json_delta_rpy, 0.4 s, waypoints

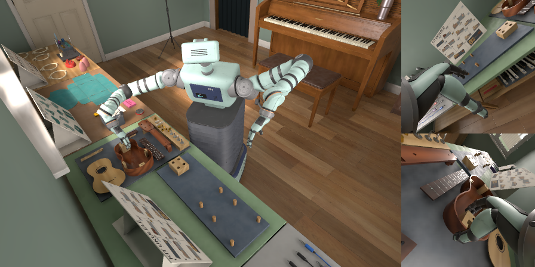R 568 -329 49, 0 0 -100, 46 89 0, 54, tips 13 6 105, 20 73 105, 5 73 105. L 471 360 201, 0 0 -100, -94 34 0, 81, tips 13 10 103, 18 -89 104, 3 -90 105. Base. Camera 1336 504 1003, -68 -32 -66, -38 92 -7

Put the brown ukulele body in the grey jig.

{"right": {"position": {"x": -0.8, "y": 1.3, "z": 1.4}, "grip": 0.41, "thumb": {"thumb_x": 0.1, "thumb_y": 7.9, "thumb_z": -0.4}, "index": {"index_x": 0.5, "index_y": -8.7, "index_z": 0.0}, "middle": {"middle_x": 0.0, "middle_y": -9.5, "middle_z": 0.1}}, "left": {"position": {"x": 0.3, "y": 0.1, "z": -0.6}}, "base": {"forward": 0.2, "left": 0.0, "turn_left": 0.0}}
